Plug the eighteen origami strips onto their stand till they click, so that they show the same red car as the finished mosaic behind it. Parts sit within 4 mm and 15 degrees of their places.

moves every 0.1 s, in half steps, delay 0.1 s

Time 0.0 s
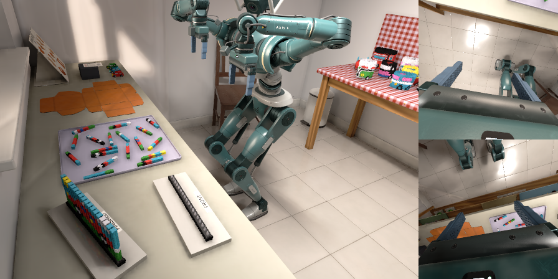C531 R492577572500600500541500409110e467539640 L532584486501600500459500591110e607533488

hold
R500494500 L500494500
R500482500e500482500 L500482500e500482500
R500464500e500464500 L500464500e500464500
R500452500e500452500 L500450500e500452500
R500446500e502450498 L500446500e500450502
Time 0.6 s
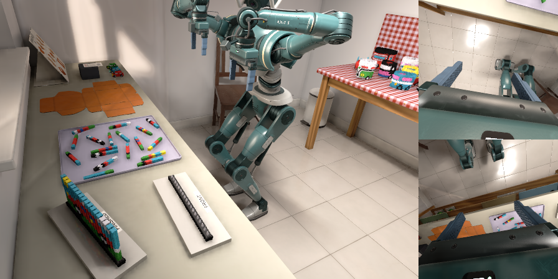C531 R492570572500600500541500409110e467532640 L532577486501600500459500591110e607526489

R500450500e502452500 L500450500e500452502
R500458500e500458500 L500458500e500458500
R500460500e500460500 L500460500e500460500
R500468500e498464500 L500468500e500464498
R500484500e498478500 L500484500e500476496
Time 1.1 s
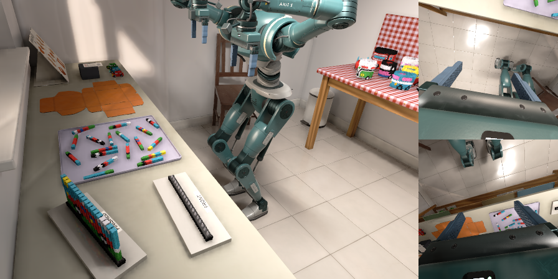C531 R492559572500600500541500409110e467523640 L532566486501600500459500591110e607517489

hold
hold
hold
hold
hold
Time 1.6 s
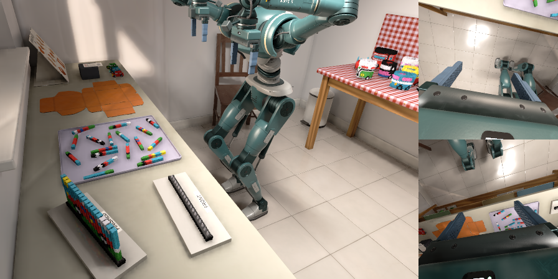C531 R492558572500600500541500409110e466520640 L532565486501600500459500591110e607514488

B503501505
B508504514
B514508526
B520511537
B525514547
B530517556
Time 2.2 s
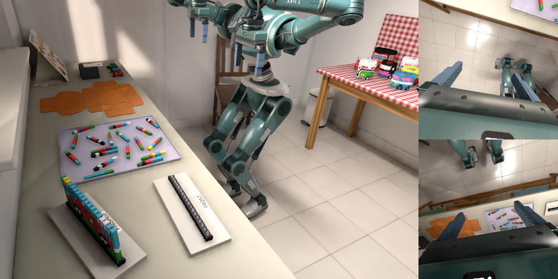C531 R491558559500600500548500413110e459520622 L538565477501600500451500587110e614514485

B534520565
B538522571
B540524576
B542525580
B542525581
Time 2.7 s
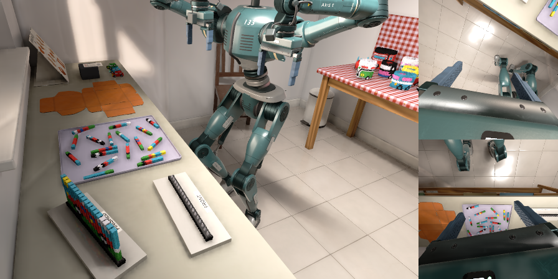C531 R494558527500600500567500425110e449520584 L558565457501600500433500574110e628514482

B543525582
B542525580
B540524576
B538523573
B534520565
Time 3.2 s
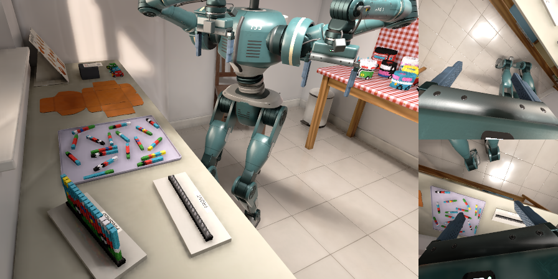C531 R509558486500600500585500448110e449520528 L590565438500600500414500552110e650514482

B530517558
B526515549
B520511538
B515508528
B509505517
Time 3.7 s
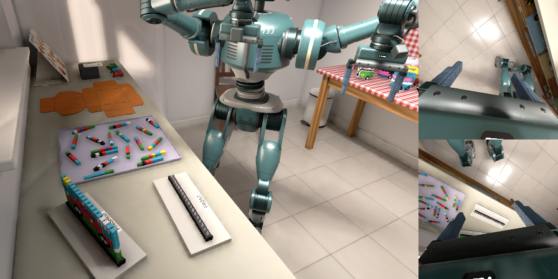C531 R526558460500600500594500467110e459520487 L616565430500600501406500533110e666514486

hold
hold
hold
hold
hold
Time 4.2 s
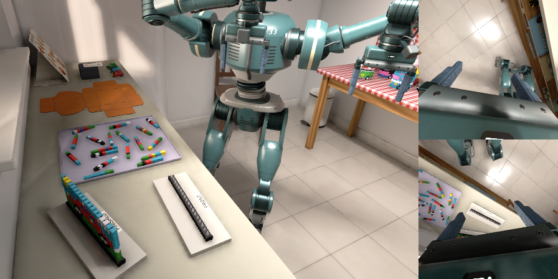C531 R528558458500600500595500469110e460520486 L618565430500600500405500531110e667514486

hold
hold
R479500509500504500460e483488515
R459500516502512502460e464478532
R439512525504528504460e450486539
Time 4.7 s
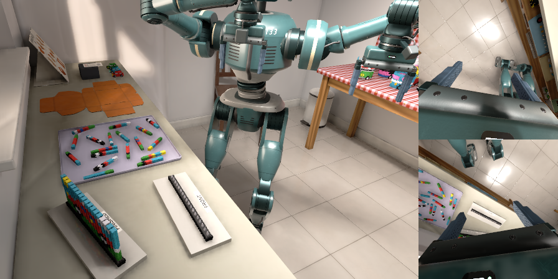C531 R526558459500600500594500467102e459519487 L618565430500600501405500531110e667514486

R428526530504544506460e442502541
R418538531506554508460e435512544
R414544533506556508460e437514549
R410550535506556508460
R408552537503554510463
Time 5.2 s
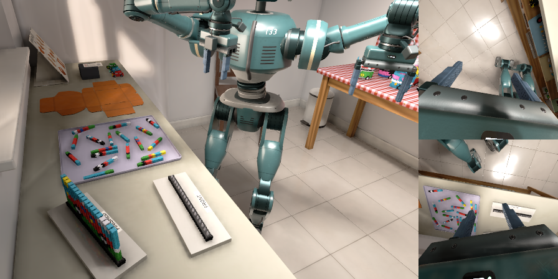C531 R505567467495600505572507431057e444519498 L618565430500600501405500531110e667514486

R408556537503552510500
R408558537503550510500
R406562537501548512500
R406562537501548512500e454532572
R406564537501548512500e458532576
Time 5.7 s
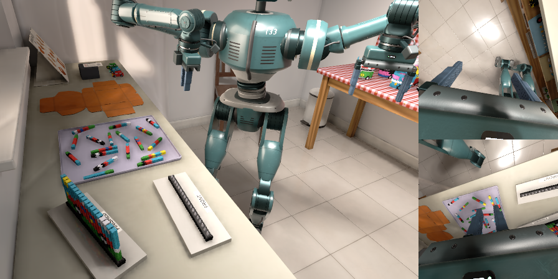C531 R478584478489599512528514405024e425530518 L618565430500600501405500531110e667514486

R408564537499546512500e464536576
R408566537499546514500e468540576
R408568537499548514500e476540573
R412568537499546514500e482534569
R414568535497546516500e486534565
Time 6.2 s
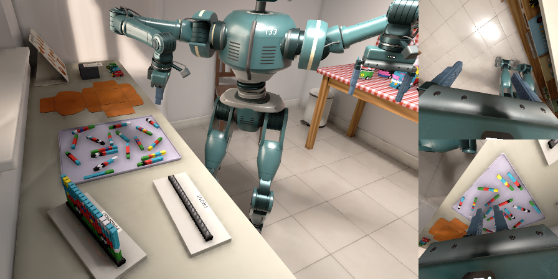C531 R454602488484597517484514402024e418540538 L618565430500600501405500531110e667514486

R414568535497548516500
R416570535497550516500
R418570533495552518500
R424570532495550520500
R430570530495544518500
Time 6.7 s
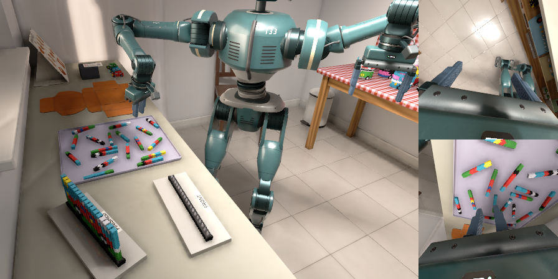C531 R434618496479595522445507417024e417546550 L618565430500600501405500531110e667514486

R438570529497534514500
R457558524498518508500
R473544515
R488522507
R496508502
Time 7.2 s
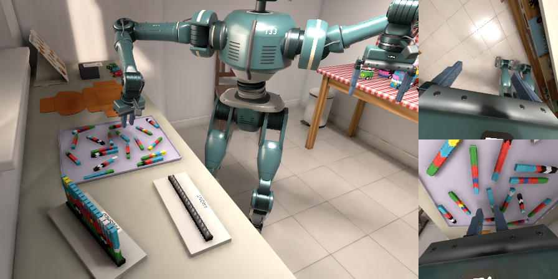C531 R422633502476594524429500430024e417550554 L618565430500600501405500531110e667514486

hold
hold
hold
R490522503
R482544507
R477558511500502498500
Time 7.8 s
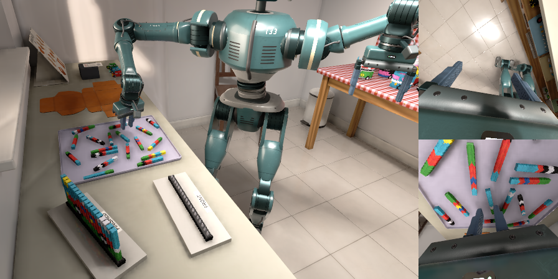C531 R421636502476594524429500430024e417551554 L618565430500600501405500531110e667514486

R477554509
R483544509
R492530508
R496522506
R496516504
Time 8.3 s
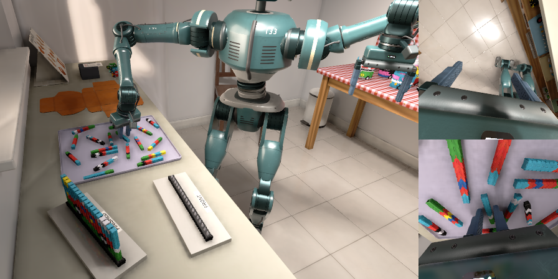C531 R417648505477594524429501430024e417553552 L618565430500600501405500531110e667514486

R496512502
R498506502
hold
R500502500
hold
hold
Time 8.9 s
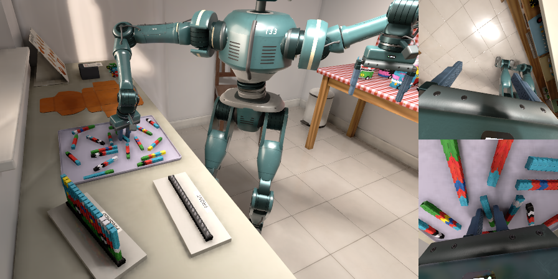C531 R416650505477594524429500430024e417554551 L618565430500600501405500531110e667514486

hold
R500500500500500500485
hold
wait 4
R502488496
R505466488
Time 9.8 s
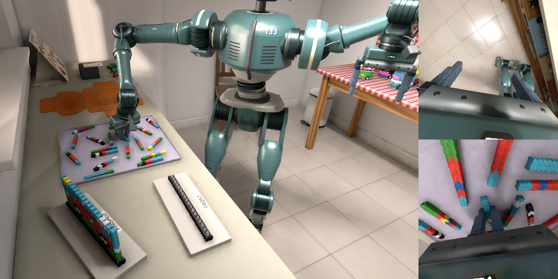C531 R416650505477594524429500430014e417554552 L618565430500600501405500531110e667514486

R516446467494500498500
R530436438484502493500
R543440416473506486500
R553448407463506482500
R560458403457506480500
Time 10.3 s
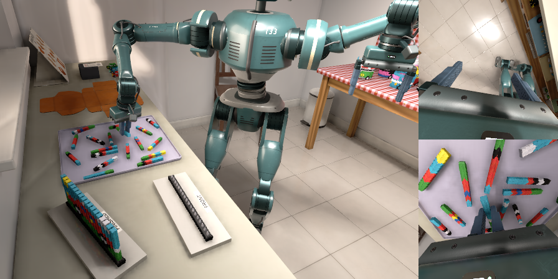C531 R423636491484598511426495432014e417551552 L618565430500600501405500531110e667514486

R564462399457508478500e499490484
R568468398461508478500e498490472
R570472398463506478500e500494464
R574476400465506478500
R578476398465506478500
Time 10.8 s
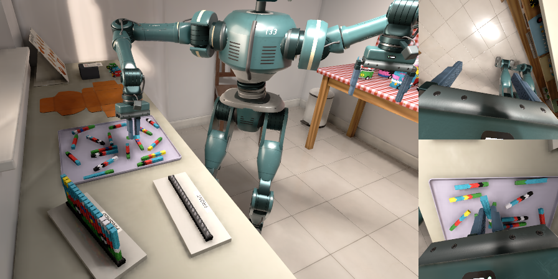C531 R441627465503597476421487440014e417550544 L618565430500600501405500531110e667514486

R582480400465504478500
R584482401465504478500
R584486403467506478500
R585488405469506478500
R587490407467504478500e520522435
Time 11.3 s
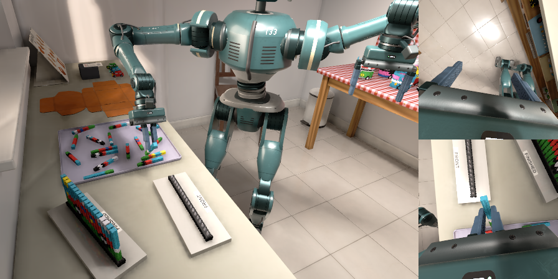C531 R461623441518585451416487447014e418552532 L618565430500600500405500531110e667514486

R587492407467504476500e526532433
R589496409467502474500
R591498409465502474500
R591500411465504474500
R591502413466504472500
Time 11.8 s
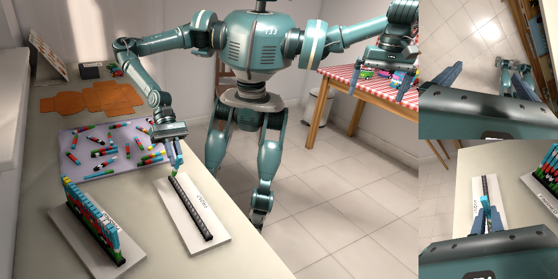C531 R487620415534559427412493453014e428569513 L618565430500600501405500531110e667514486

R585506417467502474500e574620468
R578512422475500479500e586612469
R562516433485502487500e582584471
R541516448492502496500e562546469
R524514467
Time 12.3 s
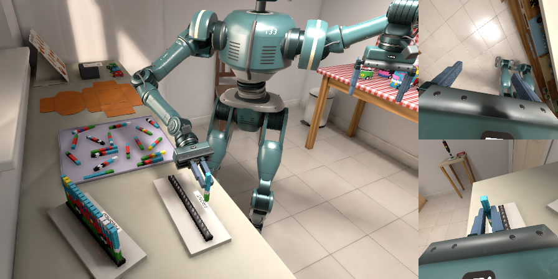C531 R507622395543535417411500455014e447591504 L618565430500600501405500531110e667514486

R509508484
hold
hold
hold
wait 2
R491504473500500498500
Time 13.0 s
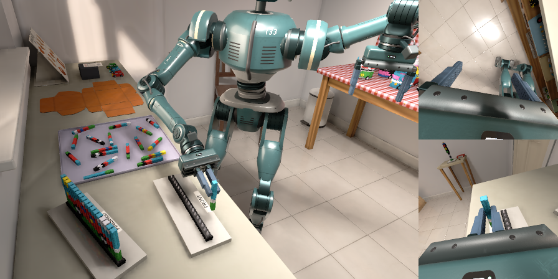C531 R509623392542535416411500455014e449592502 L618565430500600501405500531110e667514486

R483508447
R482506437498498498500
R485506445
R488502455498500500500
R494502466
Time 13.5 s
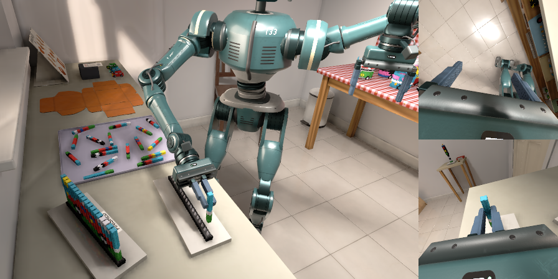C531 R506625380544533416411500454014e455578489 L618565430500600500405500531110e667514486

R499502476
R501502486
R502504494
R502510498
R500514500
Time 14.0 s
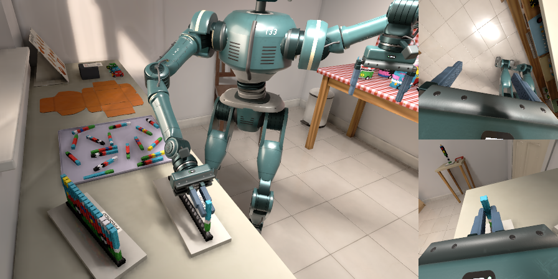C531 R506626375543533416411500454014e459575485 L618565430500600501405500531110e667514486

R500516500
R500518500
R502518500
R500512500
R498508502500500500500
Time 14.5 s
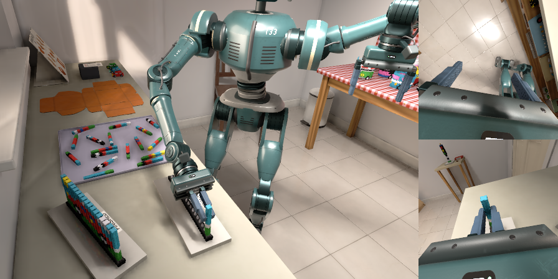C531 R506630375544533416411500454014e461577485 L618565430500600500405500531110e667514486

hold
hold
R498506500502500500511
R498504500
R500502502500500500500
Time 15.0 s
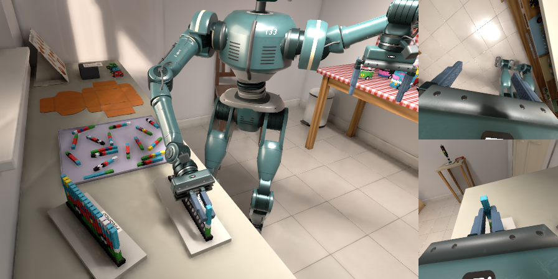C531 R506630375544533416411501454018e461577484 L618565430500600500405500531110e667514486

R500494504
R489492521
R476484539502500500500
R454480564506500502500
R441476583512500505500
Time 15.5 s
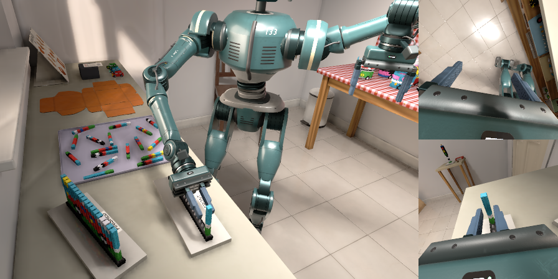C531 R504628379544533416411501454025e455579489 L618565430500600501405500531110e667514486

R433480592522498509500e406448563
R431484596529498514500e415400547
R427492596535500518500e434364530
R425500596537500518500e457352522
R417500595539502516500e468372530 Le500500500
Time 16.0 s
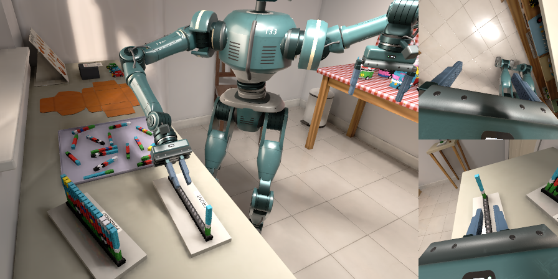C531 R485624405539556427411501454025e431555505 L618565430500600501405500531110e667514486

R414502597537502516500e465426554
R420504598537500516500
R420506598535498516500
R420506598535498516500
R419508596535500516500e476496565
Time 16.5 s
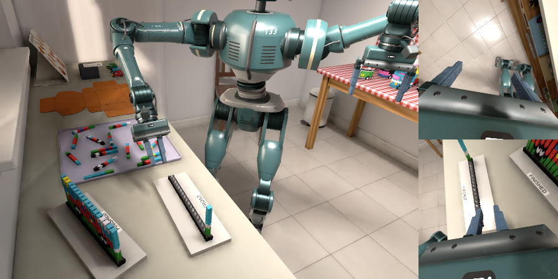C531 R463624430528581448411502455025e422544521 L618565430500600501405500531110e667514486

R417510595535502516500e481502561
R415512595535502516500
R417512593533500516500e487506555
R417516595535500518500
R417520593535500518500
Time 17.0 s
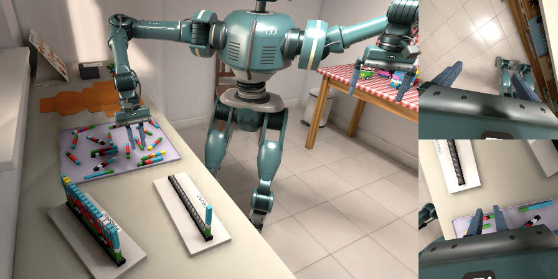C531 R442627454516595474410503456025e418545537 L618565430500600501405500531110e667514486

R417520591537502518500
R419522592537502518500e497510524
R419524592539502520500
R423528590541500522500
R425530584541500522500e498516496
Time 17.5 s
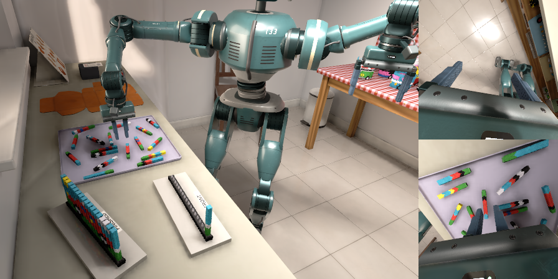C531 R421632478499600507409502458025e417546543 L618565430500600501405500531110e667514486

R434536578537502520500
R442540569529502516500
R459538550516500509500
R476534531
R489520515
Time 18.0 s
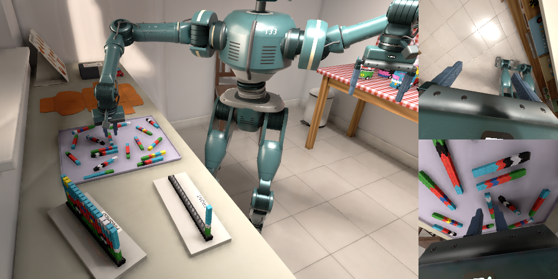C531 R406642495486594531409500458025e417550543 L618565430500600501405500531110e667514486

hold
R500500500
hold
hold
R498518504502502500500
R495534510502504500500
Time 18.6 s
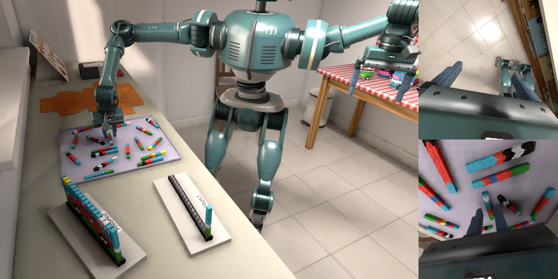C531 R405643497486594531409500458025e417551542 L618565430500600501405500531110e667514486

R495532510
R496522508
R498512504
R498508502
hold
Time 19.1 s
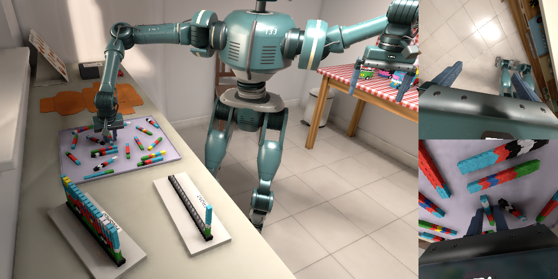C531 R404650499486594532409501460025e417553541 L618565430500600501405500531110e667514486

hold
hold
R500500500500500502485
hold
hold
hold
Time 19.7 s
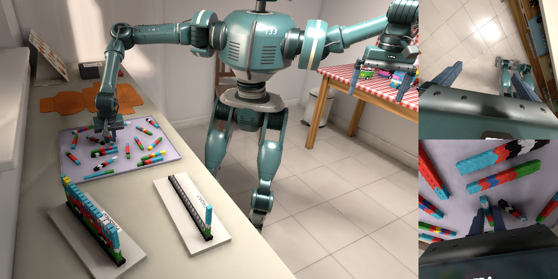C531 R404650499486594532409500460014e417553541 L618565430500600501405500531110e667514486

hold
R502500500500500498495
R504488496
R507466488
R518446467494500498500
R535436442482500493500
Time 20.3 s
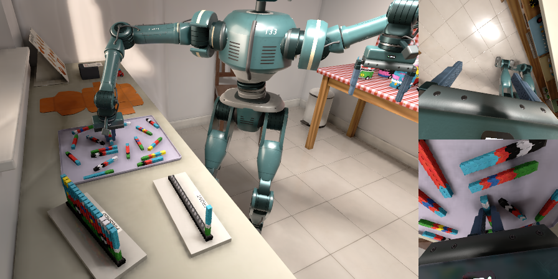C531 R405646497486594531409500460013e417551542 L618565430500600501405500531110e667514486

R553440421471500486500
R563448409463500480500
R569456404459498478500
R576464402457498480500
R580470402459500482500
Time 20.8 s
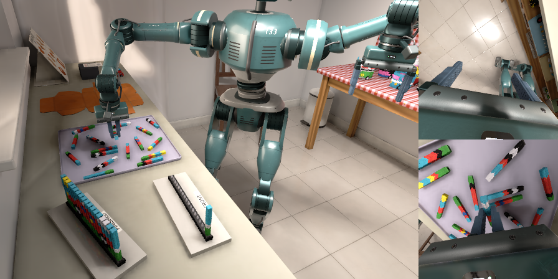C531 R421632475501600503409502459013e417549543 L618565430500600501405500531110e667514486

R584474403461500482500
R586476401463498482500e502500468
R587478405463498482500e504498462
R591480405463500484500
R593484405463500484500
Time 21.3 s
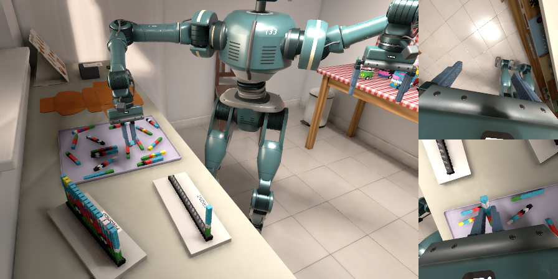C531 R443625450517594469410502457013e418549535 L618565430500600501405500531110e667514486

R593488407465498484500
R595488407465498484500
R597490411465500484500
R597494413463500484500e526526435
R597496413463500484500
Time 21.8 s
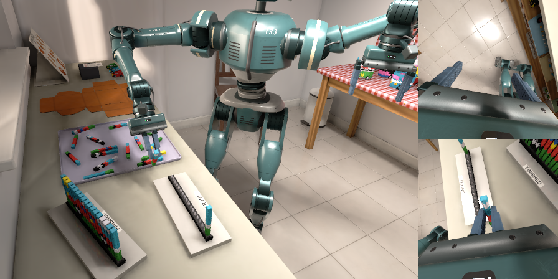C531 R469622426530576442410502456013e422555520 L618565430500600501405500531110e667514486

R599498413461500484500
R601500416459500484500
R599504415459500484500
R593508417463500484500
R582512422471502488500e588622473
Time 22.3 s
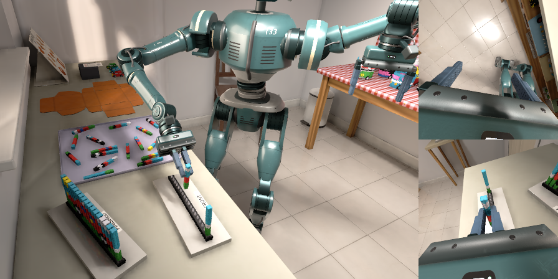C531 R493621406540549423411501455013e432573509 L618565430500600500405500531110e667514486

R566514434480502493500e586594475
R545518450e568556474
R522514467
R509508484
R500502496
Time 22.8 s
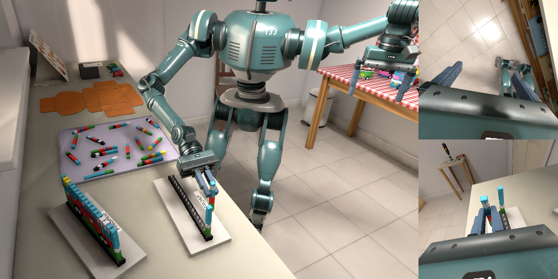C531 R509624390542535416411500455013e450592501 L618565430500600501405500531110e667514486

hold
hold
hold
R489502481498500498500
R480504465
R476504457
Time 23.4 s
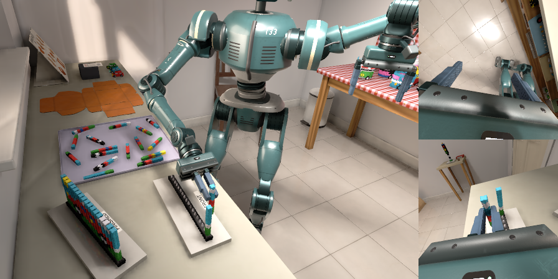C531 R507625388542534416411500455013e450591500 L618565430500600500405500531110e667514486

R482504461498498500500
R488504469
R493502476
R499500482
R501500488
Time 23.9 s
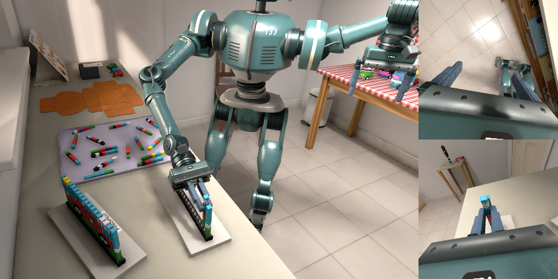C531 R504626379543533416411500454013e453580490 L618565430500600501405500531110e667514486

R500506496
R500508498
R500512500
R500516500
R500520500
